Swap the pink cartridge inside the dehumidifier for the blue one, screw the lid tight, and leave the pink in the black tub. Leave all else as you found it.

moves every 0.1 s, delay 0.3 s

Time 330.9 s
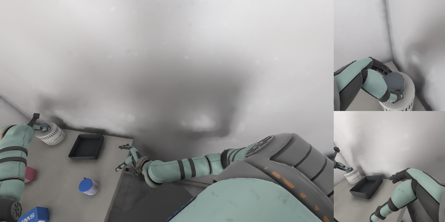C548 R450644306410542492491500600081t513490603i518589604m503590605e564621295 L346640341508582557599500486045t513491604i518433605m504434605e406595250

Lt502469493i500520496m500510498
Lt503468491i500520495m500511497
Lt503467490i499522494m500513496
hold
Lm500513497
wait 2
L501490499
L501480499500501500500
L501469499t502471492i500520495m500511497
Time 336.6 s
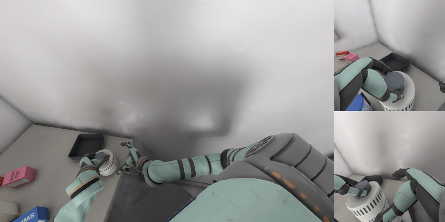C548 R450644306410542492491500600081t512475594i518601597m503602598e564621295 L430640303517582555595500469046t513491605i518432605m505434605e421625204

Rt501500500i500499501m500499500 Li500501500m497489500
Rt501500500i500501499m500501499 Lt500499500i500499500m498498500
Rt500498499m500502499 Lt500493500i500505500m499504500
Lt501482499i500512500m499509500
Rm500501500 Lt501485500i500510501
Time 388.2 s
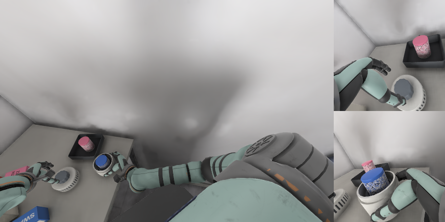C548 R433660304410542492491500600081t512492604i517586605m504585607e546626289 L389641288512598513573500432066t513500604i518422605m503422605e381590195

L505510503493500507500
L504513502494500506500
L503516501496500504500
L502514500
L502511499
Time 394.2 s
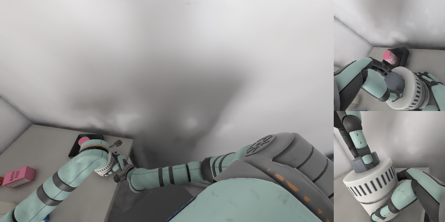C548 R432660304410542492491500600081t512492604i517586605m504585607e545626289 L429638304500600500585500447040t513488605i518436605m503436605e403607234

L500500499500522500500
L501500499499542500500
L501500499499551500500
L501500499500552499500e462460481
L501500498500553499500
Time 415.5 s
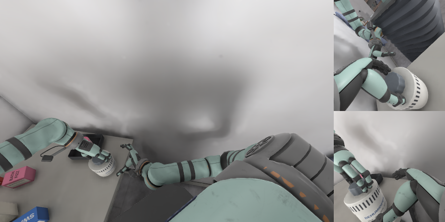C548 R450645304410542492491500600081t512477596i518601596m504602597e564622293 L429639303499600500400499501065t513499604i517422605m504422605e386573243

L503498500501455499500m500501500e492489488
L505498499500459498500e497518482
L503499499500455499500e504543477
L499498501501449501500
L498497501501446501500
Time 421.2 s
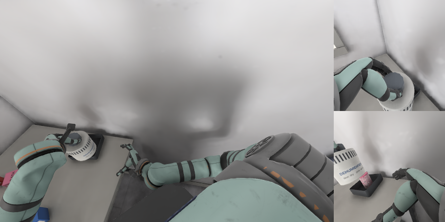C548 R449646305410542492491500600081t512477596i518601596m504602597e564622293 L410611312513582555597500477040t512487605i517435605m504435605e404613221

L455500520500497500500e485481509
L454500520501497501500e487481510
L454500520501497501500e489481512
L454500520e491481515
L454500520501497501500e493480518
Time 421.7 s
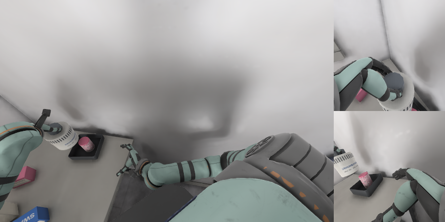C548 R450646305410542492491500600081t512477596i518601596m504602597e564622293 L385612323510582556598499483040t512487605i517435605m504435605e394602225

L455502520501497501500
L458509518501497501500
L462517516500496501500
L473526511500496501500
L486532506501497501500
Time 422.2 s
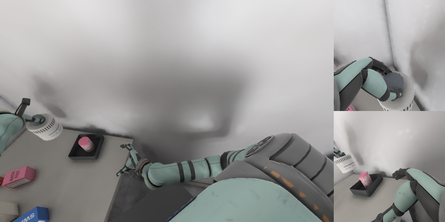C548 R450646305410542492491500600081t512477596i518601596m504602597e564622293 L359614335508582557599499487040t512487605i517435605m504435605e389591234

L495532502501498501500t504467489
L499530499500498501500
L501525498
L501519498
L501514498500499500500
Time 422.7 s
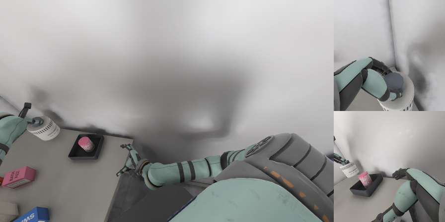C548 R450646304410542492491500600081t512477596i518601596m504602597e564622293 L346629341505582557600499493040t512487605i517435605m504435605e394588243

L501509499
L502504499
hold
hold
hold
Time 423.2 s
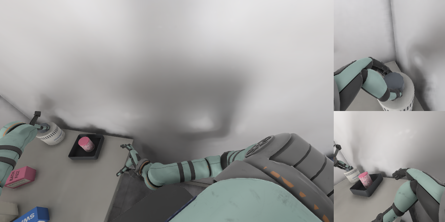C548 R450646304410542492491500600081t512477596i518601596m504602597e564622293 L346639341504582558600499495040t513487604i517435605m504435605e398589247

Lt502479496i500514498m500507499
Lt500496500i500502500m500501500
Lt500501500i500499500m500499500
Lt500501500i499499500m500498500
Lt500501500i499498500m500498500
Lt500502500i500498500m500497500
L500500499t499508499i500493499m500491500
Lt499512499i500488500m499484500
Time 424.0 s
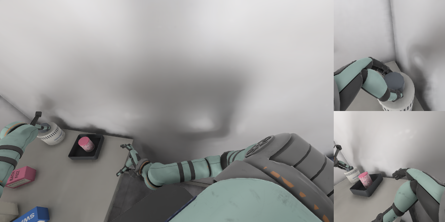C548 R450646305410542492491500600081t512477596i518601596m504602597e564622293 L346640341503582558600500495044t514490605i518433605m504434605e397589247

Lt499510500i500490500m498481500
Lt500505500i500495500m498482500
Lm498487499
Lt500499500
L501496498m498497500
L501486495m499504501
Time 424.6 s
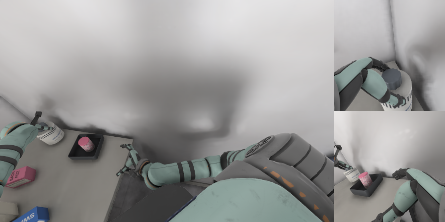C548 R449646305410542492491500600081t512477596i518601596m504602597e564622293 L346640341503582558600500495070t513501604i518421605m504417605e397589248

L500475492m500507501e487500484
L500468486m501507501e483500478
L500464481m501506500e483501475
L500464477m501505500e484500474
L499467477
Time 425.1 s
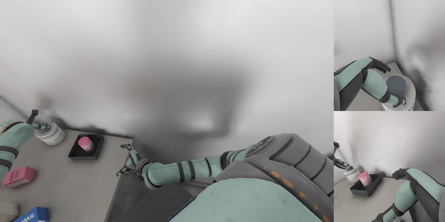C548 R450646304410542492491500600081t512477596i518601596m504602597e564622293 L346635339503582557600500495070t513500604i518421605m503414605e395590243

L500472480
L500478484
L500483488
L500489492
L500493496
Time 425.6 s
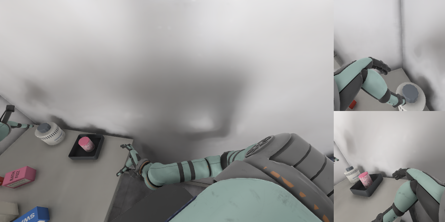C548 R450646305410542492491500600081t512477596i518601596m504602597e564622293 L346617329503582557600500495067t513500604i518421605m504421605e387590230

hold
hold
hold
hold
hold
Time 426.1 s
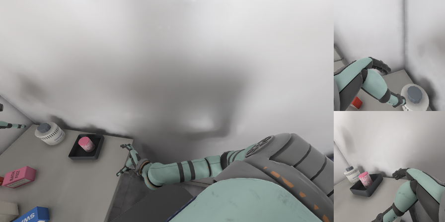C548 R450646305410542492491500600081t512477596i518601596m504602597e564622293 L345613325503582557600500495066t513500604i518421605m504421605e385590227

hold
hold
hold
hold
hold
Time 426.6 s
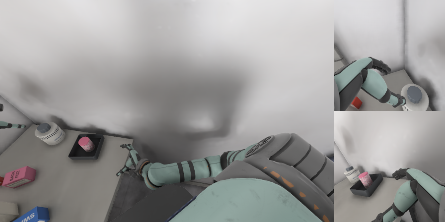C548 R450646305410542492491500600081t512477596i518601596m504602597e564622293 L345613325503582557600500495066t513500604i518421605m504421605e385590227

hold
hold
hold
hold
hold
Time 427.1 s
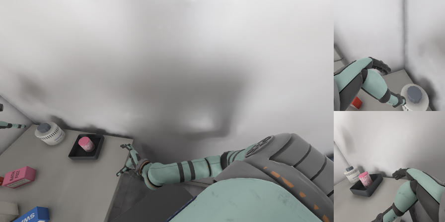C548 R450646305410542492491500600081t512477596i518601596m504602597e564622293 L345613325503582557600500495066t513500604i518421605m504421605e385590227

done
